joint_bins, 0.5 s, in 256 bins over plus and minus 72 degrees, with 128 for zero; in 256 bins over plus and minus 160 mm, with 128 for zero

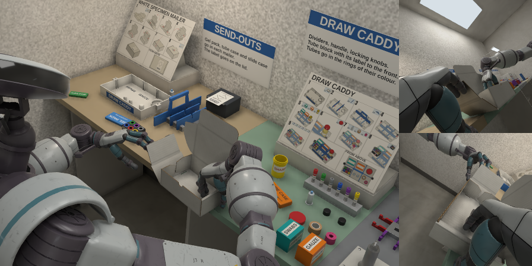R joints 78 30 -61 85 82 -73 -44, 735 -33 876, 0 -8 -100, 5 100 -8, 71, tips 21 11 153, 30 98 155, 6 106 154. L joints 29 32 3 88 124 -63 -78, 678 284 900, 36 -78 -51, -35 40 -85, 86, tips 21 -5 153, 30 -110 155, 5 -111 154. Torso joints 487. Base. Camera -224 -779 1963, 63 54 -56, 69 -72 7

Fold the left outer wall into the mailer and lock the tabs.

128 128 128 128 128 128 128 149 128 128 128 128 133 129 128 127 129 126 142 115 156 106 159 170 185 128 128 128 128 128 128 128 128 128 127 128 128 128
